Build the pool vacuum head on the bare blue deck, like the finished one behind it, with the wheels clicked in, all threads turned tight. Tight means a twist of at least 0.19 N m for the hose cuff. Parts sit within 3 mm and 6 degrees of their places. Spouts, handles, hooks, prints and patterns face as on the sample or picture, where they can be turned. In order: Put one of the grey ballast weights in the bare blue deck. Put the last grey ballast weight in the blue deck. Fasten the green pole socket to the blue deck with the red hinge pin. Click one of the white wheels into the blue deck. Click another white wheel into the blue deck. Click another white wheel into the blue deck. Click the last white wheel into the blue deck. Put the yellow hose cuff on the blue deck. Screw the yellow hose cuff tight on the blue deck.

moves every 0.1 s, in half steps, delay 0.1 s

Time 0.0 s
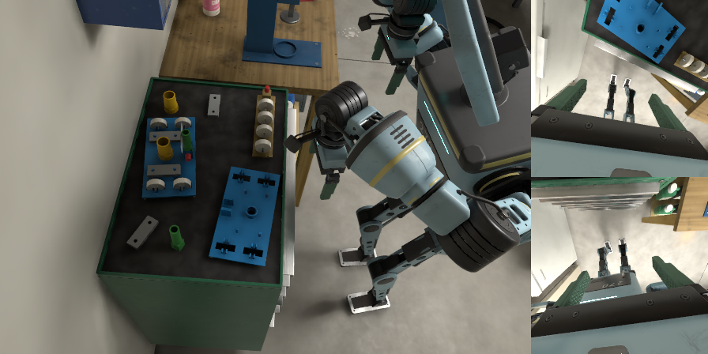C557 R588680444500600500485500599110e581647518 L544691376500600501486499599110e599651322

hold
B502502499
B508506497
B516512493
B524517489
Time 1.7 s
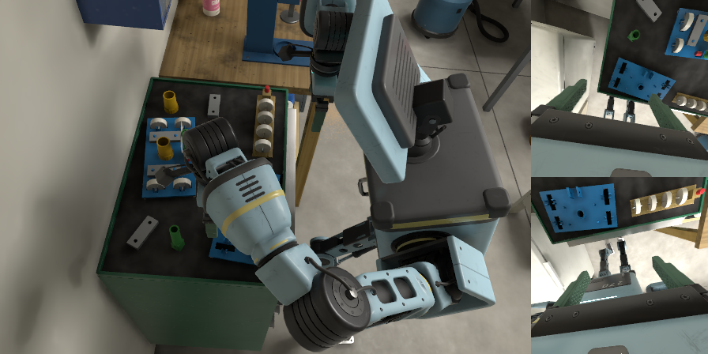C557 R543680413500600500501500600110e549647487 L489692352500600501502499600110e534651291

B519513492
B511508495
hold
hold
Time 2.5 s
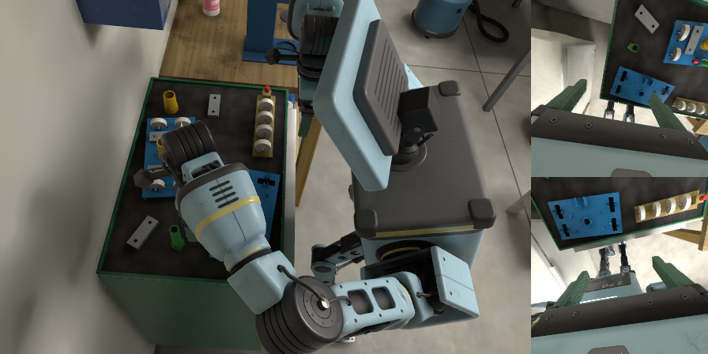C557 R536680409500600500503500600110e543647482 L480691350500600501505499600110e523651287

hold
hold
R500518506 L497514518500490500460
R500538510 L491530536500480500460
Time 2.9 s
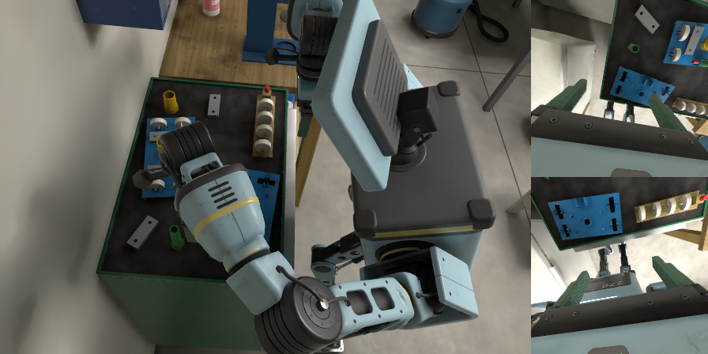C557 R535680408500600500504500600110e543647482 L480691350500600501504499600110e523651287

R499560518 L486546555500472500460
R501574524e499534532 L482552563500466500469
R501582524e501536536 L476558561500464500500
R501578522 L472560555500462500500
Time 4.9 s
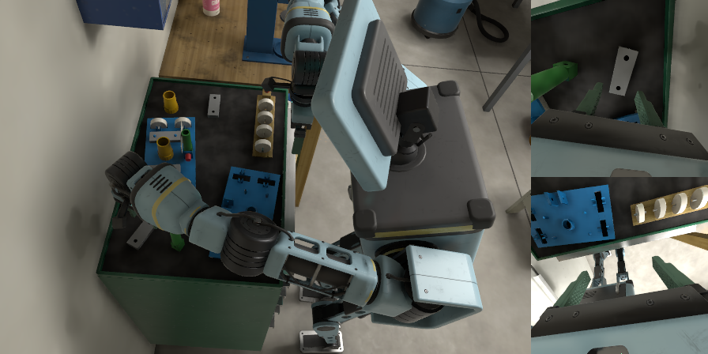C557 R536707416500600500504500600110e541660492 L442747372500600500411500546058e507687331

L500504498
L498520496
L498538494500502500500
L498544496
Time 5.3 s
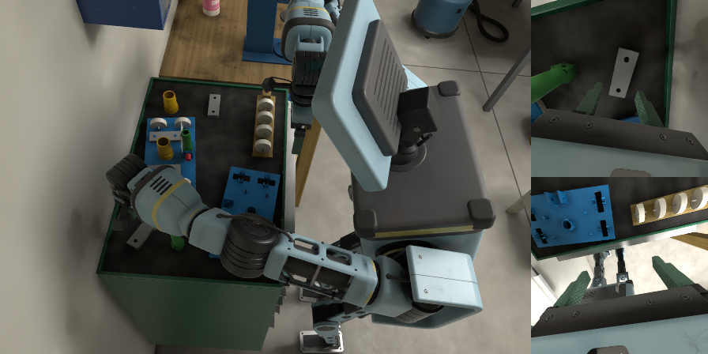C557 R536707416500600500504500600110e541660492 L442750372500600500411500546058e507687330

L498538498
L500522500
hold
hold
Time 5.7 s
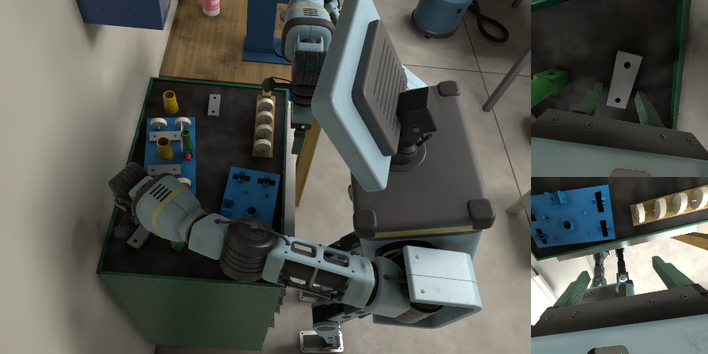C557 R536707416500600500504500600110e541660492 L442756371500600500412500547058e506692330

L500500500500500500460
L500500500500500500460
L500500500500500500460
L498500500500500500460
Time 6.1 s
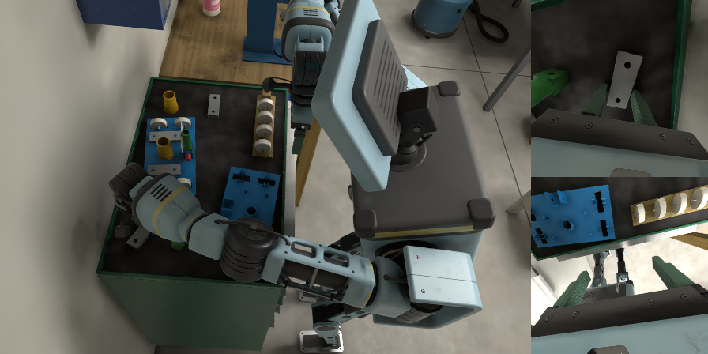C557 R536707416500600500504500600110e541660492 L442757371500600500412500547035e506692330

L498500500500500500490
L500500500500500500490
L500500500500500500490
hold
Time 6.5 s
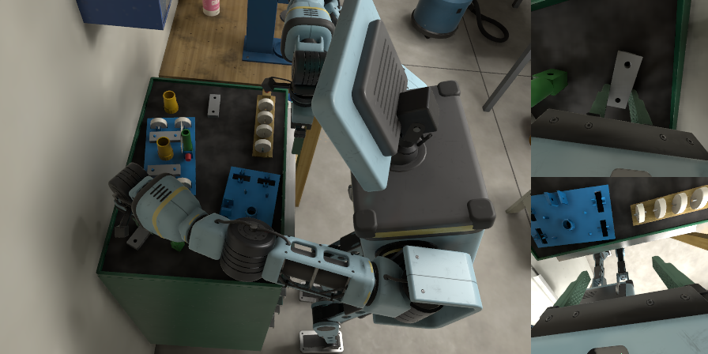C557 R536707416500600500504500600110e541660492 L442757371500600500412500547033e506692330

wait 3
L500482500
L504464502500502500500
L518452511500512500500
L539454522500524500500e501446478
L553460530500532500500
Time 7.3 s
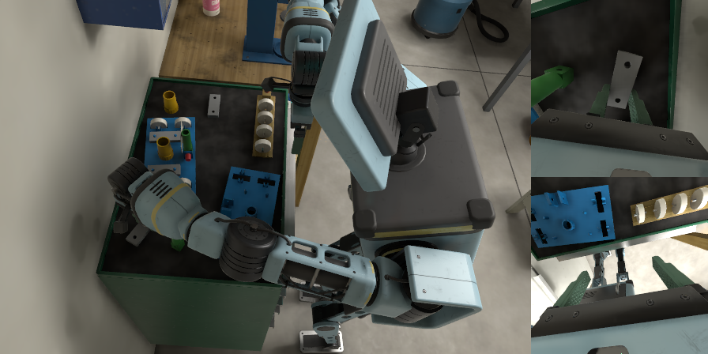C557 R536707416500600500504500600110e541660492 L443751372500600500413500550033e506688328

L565466533500534500500
L571474531500536500500
L573476527500536500500
L577480521500534500500e509458476
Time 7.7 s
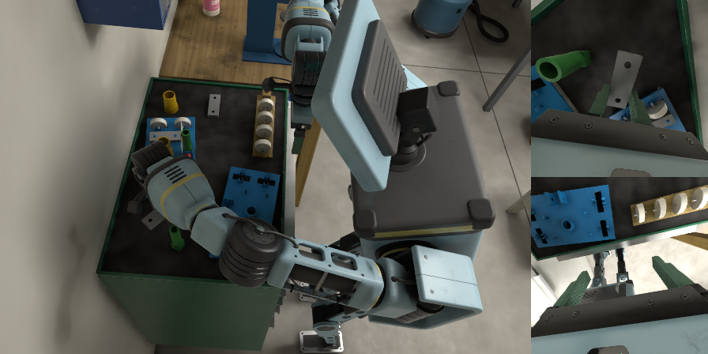C557 R536707416500600500504500600110e541660492 L456744379500600500429500570033e507676322

L579482515500534500500e511458476
L580484509500536498500e511464474
L580484503500536498500
R500502500500502500500 L582492493500534498500
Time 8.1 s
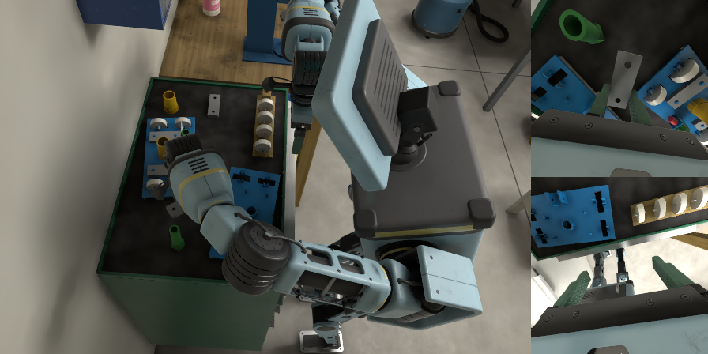C557 R536707416500600500504500600110e542659492 L471740382500600500446500584033e510668316

L580490487500534500500
L577494479500536500500
L577496473500536500500e512478461
L573500465498534500500e512482459
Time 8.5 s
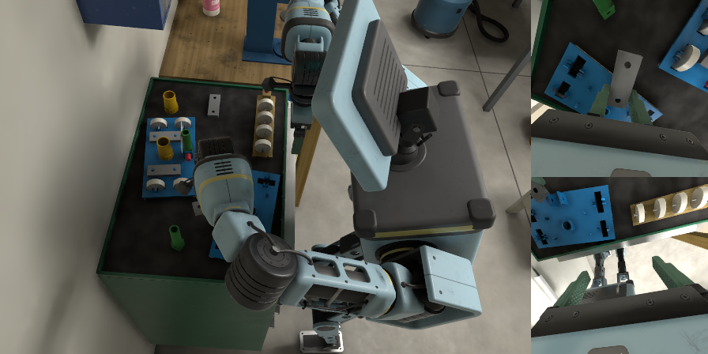C557 R536707416500600500504500600110e542660492 L488738381500600500470500595033e512663308

L571504461498534500500e512486457
L566512457500536498500e510494456
L560518458500534498500e508500456
L545526466500528500500e503506470
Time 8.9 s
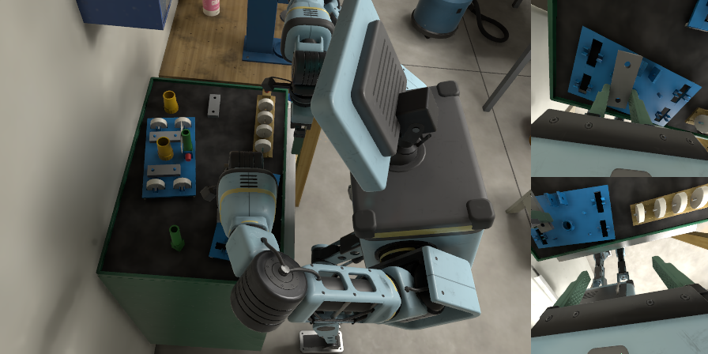C557 R536707416500600500505500600110e541660492 L506740372500600500500500600033e514660299

R500500500 L527530477498520500500e497512484
L512518490500512500500e500504494
Le498506496
L498496500500500500500
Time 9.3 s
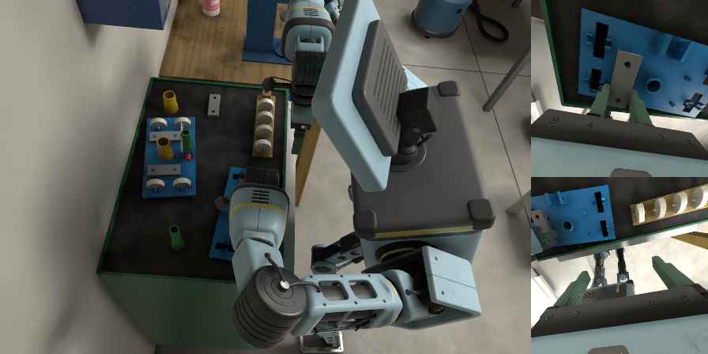C557 R536707416500600500505500600110e541660492 L513745366500600500516500599033e514662294

L500498500
hold
L502506502
L504516500502500502500
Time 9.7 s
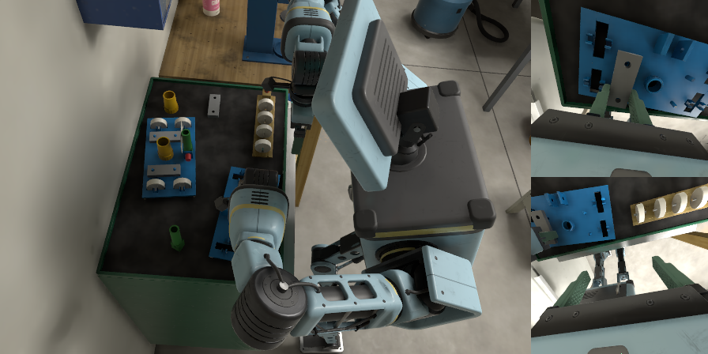C557 R536707416500600500505500600110e542660492 L513745366500600500516500599033e514662294

L504520500
L502518500
L500520500
L500518500
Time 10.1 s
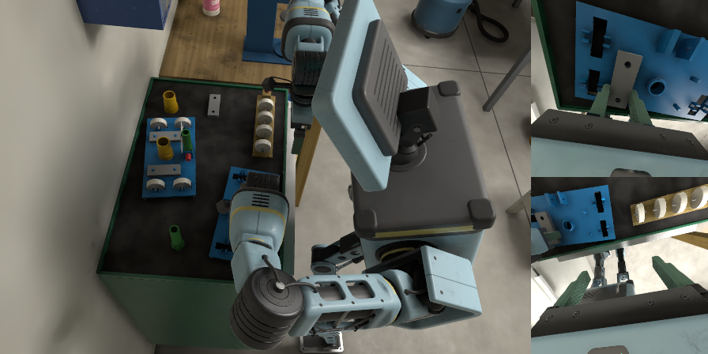C557 R536707416500600500505500600110e542660492 L513749366500600501516499599033e513664294

L500510500
hold
hold
L500502500500500500511
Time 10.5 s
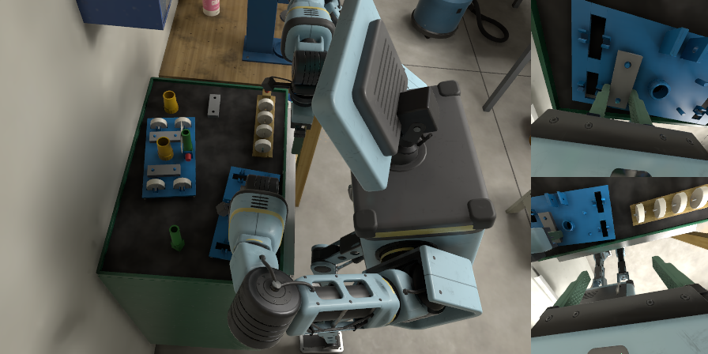C557 R536707416500600500505500600110e542659492 L513752366500600501516499599033e512666295

hold
hold
hold
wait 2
R487508517500510500460 L500480500
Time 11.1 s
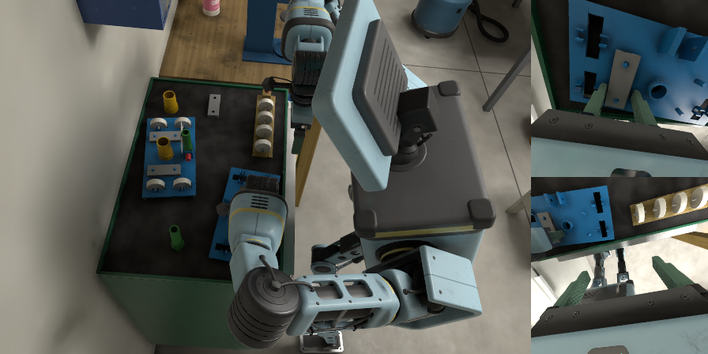C557 R536707416500600500505500600110e542660492 L513752366500600501516499599044e512666295

R471518533500520500460 L500462496
R460526546500530500460 L499452484500496500500e519474475
R456530552500534500462 L499454468500494500500e524472461
R452530554500536500500 L498454448500492500500e532476443
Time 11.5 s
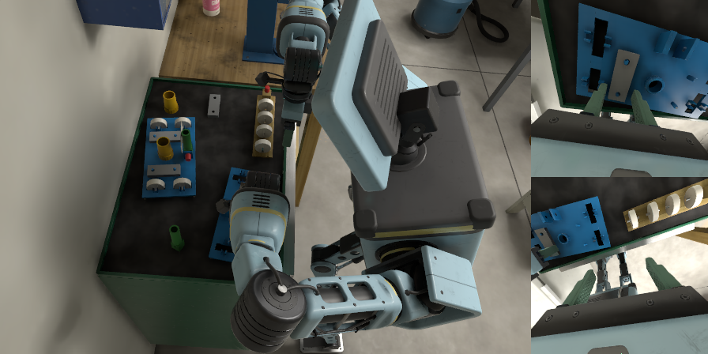C557 R532709420500600500514500599089e544664497 L513747366500600501515499599044e515663292

R452528554500536502500 L497452434500490500500
R452532554500538500500 L499462430498490498500
R452528554500538502500 L497464434498492498500
R452532556502536500500e521520521 L496480448498494500500
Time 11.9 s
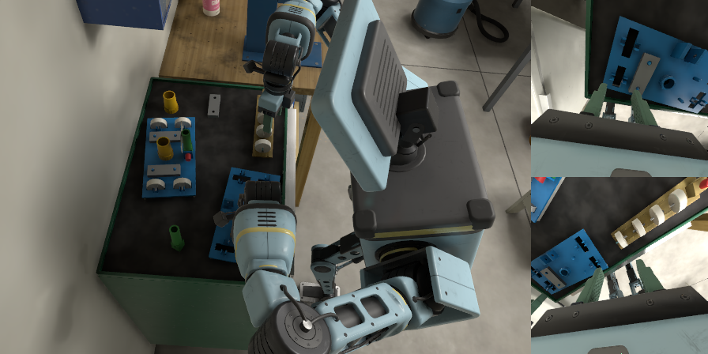C557 R520716433500600499544500590058e549672504 L513736352500600501508499600044e522659278

R452532556502536500500 L499492462498494500500
R452530554500536500500 L499498480
R452532554500536502500
R452532554500536502500 L500500500500500500500
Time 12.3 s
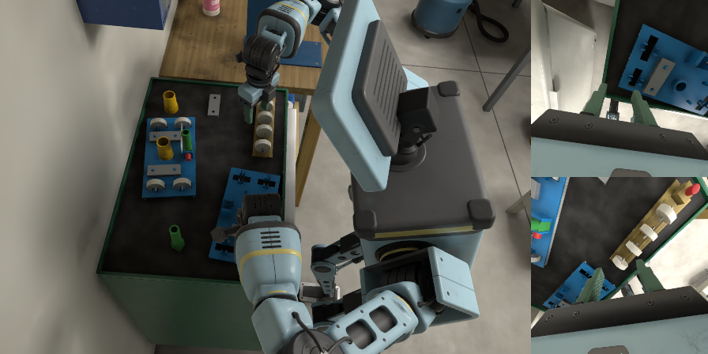C557 R510723445501600500566500575058e553677509 L512733344500600500504500600044e527659270

R454532554500538500500
R454532554500538500500
R452532554502536500500
R452532554502536502500
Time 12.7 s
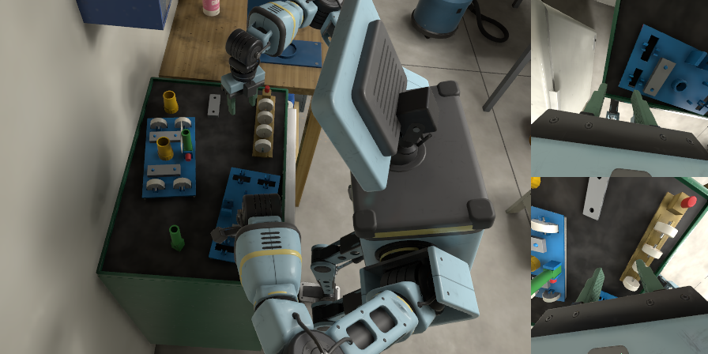C557 R500730456500600499584500554058e554681511 L512733344500600500504500600044e527659270

R454534552500536502500e500508502
R454534554500536502500
R454534554500536500500
R454536552502536500500
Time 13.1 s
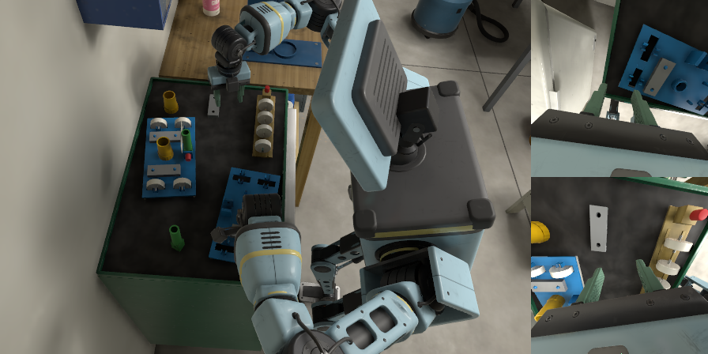C557 R490737468500600499596500529058e554684511 L512733344500600500504500600044e527659270

R456536550502536500500
R464536541500532502500
R473530531500524502500
R487518515500512502500
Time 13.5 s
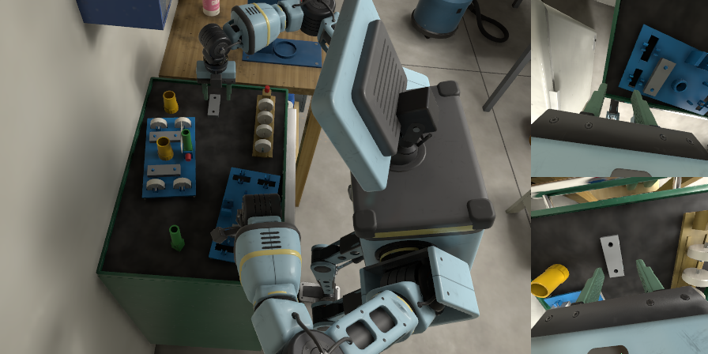C557 R480745478500600500600500503058e551686510 L512733344500600500504500600044e527659270

R496506504500504500500
hold
hold
R500516494
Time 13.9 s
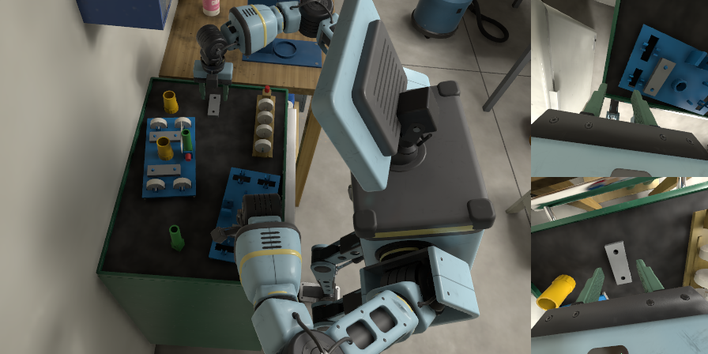C557 R479747480500600500600500498058e550687509 L512733344500600500504500600044e527659270

R500534490500498500500
R500542492
R500538496
R500522500
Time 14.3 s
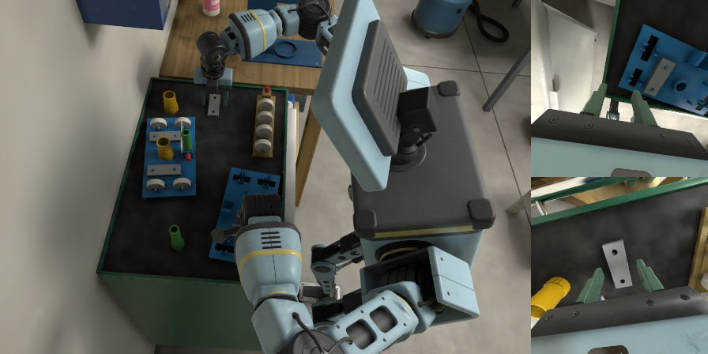C557 R479753479500600500600500499058e549689509 L512733344500600500504500600044e527659270

R500508500
hold
R500500500500500500460
R500500500500500500460
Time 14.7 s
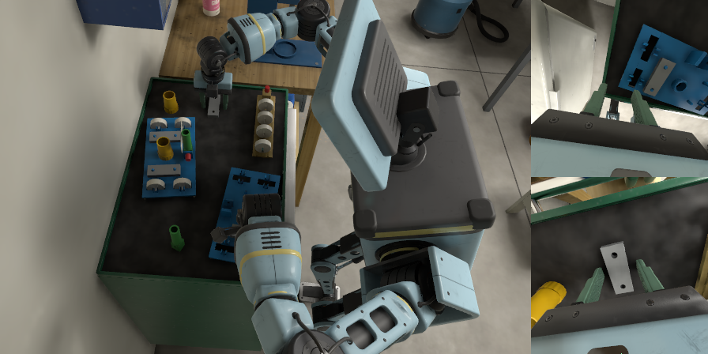C557 R478756479500600500600500498058e549690509 L512733344500600500504500600044e527659270

R500500500500500500460
R500498500500500500462
hold
hold
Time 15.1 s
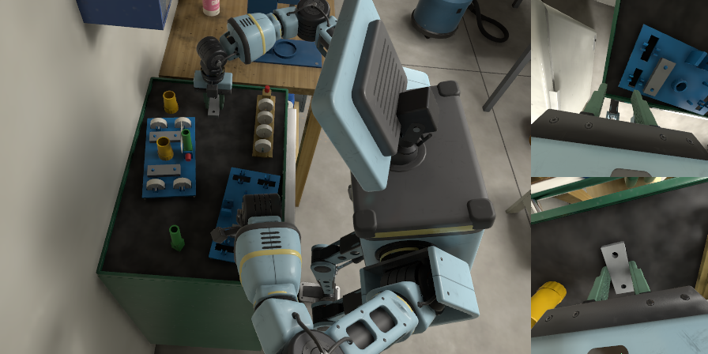C557 R478756479500600500600500498034e549690509 L512733344500600500504500600044e527659270

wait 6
R500480500e502488500
R502462496500498500500e504480500
R509454478500486500500 L500498500
R518458457500474500500
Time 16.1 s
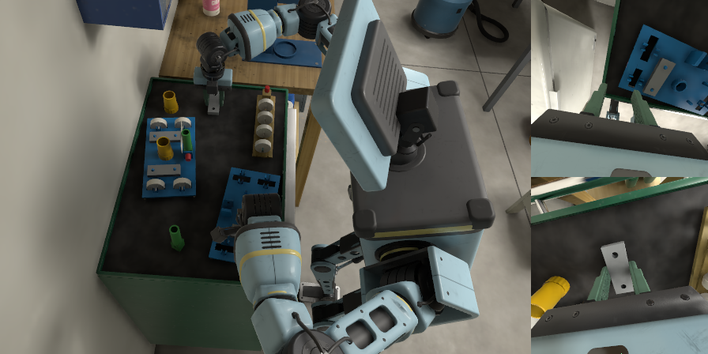C557 R479751478500600500600500500034e549688509 L512733344500600500504500600044e527659270

R526466439500466500500
R529476429500464500500
R531484425500464500500
R531486425500464500500
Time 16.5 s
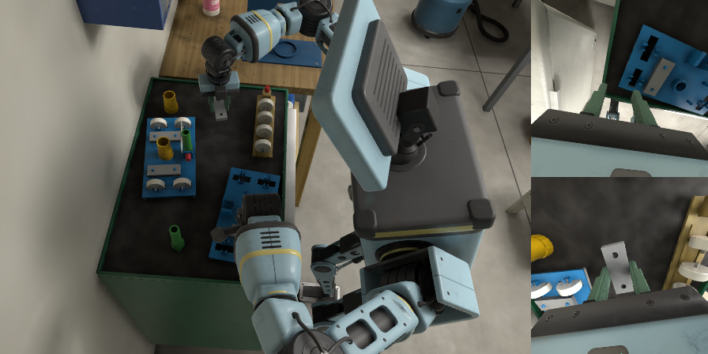C557 R484745465500600500597500525034e549686508 L512733344500600500504500600044e527659270

R531488425500464500500e481486485
R531490425500464500500e479484483
R531492425500464500500e475486479
R531494425500464498500e473486477
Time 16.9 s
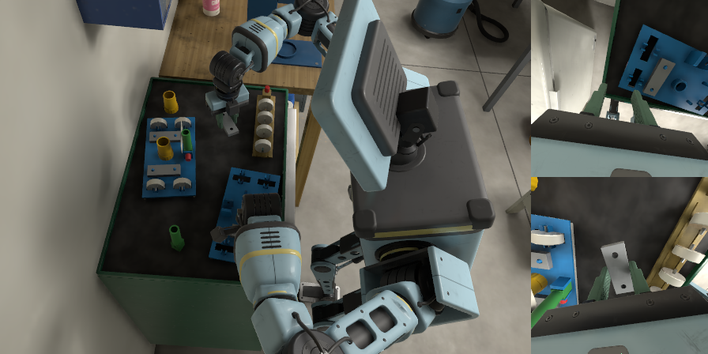C557 R491743449499600500587500550034e545683505 L512733344500600500504500600044e527659270

R531492425498464500500
R533494425498462500500
R533496425500462500500 L500502500
R531498425500464500500
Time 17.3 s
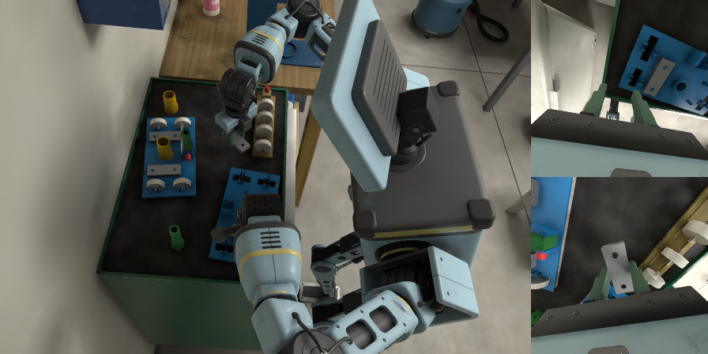C557 R498742433499600500570501572034e539681500 L512733344500600500504500600044e527659270

R531498423500464500500
R531500425500464500500e460488450
R531500425500464500500e462486449
R531500425500464500500e462490445
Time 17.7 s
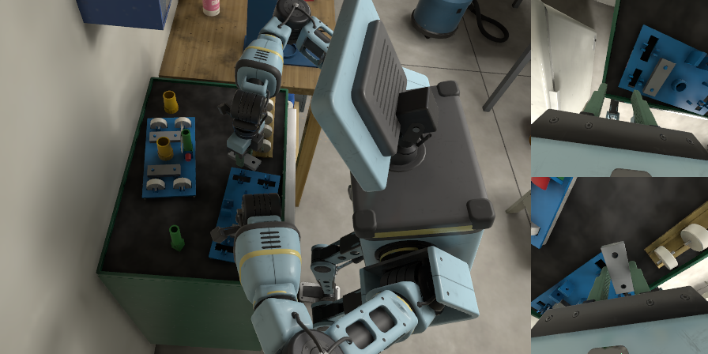C557 R505742417499600500548500588034e530679491 L512733344500600500504500600044e527659270

R533504425500464500500e462494441
R531508427500466500500e464498441
R526512439500470498500e470502451
R518512455498476500500
